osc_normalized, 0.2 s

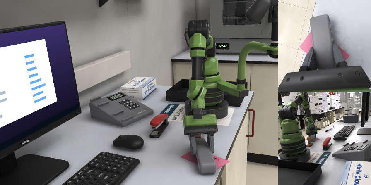R 222 345 31, 18 49 -86, 94 -34 0, 40. Camera 673 1118 477, -31 -91 -28, -94 34 -6

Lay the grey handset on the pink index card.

[0.001, 0.002, -0.006, 0.000, 0.000, 0.000, -0.40]
